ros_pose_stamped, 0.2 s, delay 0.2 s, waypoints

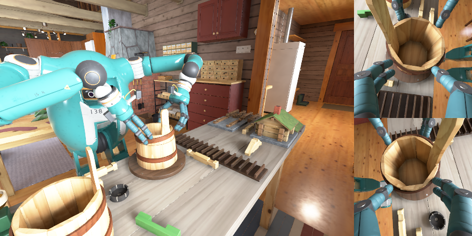R 428 -3 143, -1 53 -85, 99 -9 -6, 83, tips 0 -51 145, 12 48 147, -12 50 147. L 427 132 143, -1 -54 -84, -99 -10 7, 79, tips 0 48 146, 12 -49 147, -12 -46 147. Base. Camera 888 -268 364, -68 66 -31, 70 72 -1
right_pose: {position: {x: 0.4280, y: -0.0029, z: 0.1428}, orientation: {x: -0.715, y: -0.643, z: -0.179, w: 0.206}}
right_gripper: {position: 0.0834}
right_thumb: {thumb_x: 0.0000, thumb_y: -0.0513, thumb_z: 0.1454}
right_index: {index_x: 0.0115, index_y: 0.0479, index_z: 0.1470}
right_middle: {middle_x: -0.0115, middle_y: 0.0504, middle_z: 0.1466}
left_pose: {position: {x: 0.4273, y: 0.1318, z: 0.1428}, orientation: {x: 0.719, y: -0.636, z: 0.182, w: 0.211}}
left_gripper: {position: 0.0785}
left_thumb: {thumb_x: 0.0000, thumb_y: 0.0480, thumb_z: 0.1455}
left_index: {index_x: 0.0115, index_y: -0.0492, index_z: 0.1470}
left_middle: {middle_x: -0.0115, middle_y: -0.0460, middle_z: 0.1467}
base: {forward: 0.0000, left: 0.0000, turn_left: 0.000}

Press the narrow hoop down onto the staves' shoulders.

right_pose: {position: {x: 0.4281, y: -0.0110, z: 0.1589}, orientation: {x: -0.714, y: -0.645, z: -0.176, w: 0.208}}
right_gripper: {position: 0.0852}
right_thumb: {thumb_x: 0.0000, thumb_y: -0.0518, thumb_z: 0.1454}
right_index: {index_x: 0.0115, index_y: 0.0499, index_z: 0.1466}
right_middle: {middle_x: -0.0115, middle_y: 0.0505, middle_z: 0.1466}
left_pose: {position: {x: 0.4281, y: 0.1388, z: 0.1560}, orientation: {x: 0.725, y: -0.634, z: 0.180, w: 0.201}}
left_gripper: {position: 0.0650}
left_thumb: {thumb_x: 0.0000, thumb_y: 0.0412, thumb_z: 0.1456}
left_index: {index_x: 0.0115, index_y: -0.0413, index_z: 0.1470}
left_middle: {middle_x: -0.0115, middle_y: -0.0395, middle_z: 0.1467}
base: {forward: 0.0002, left: -0.0003, turn_left: 0.001}
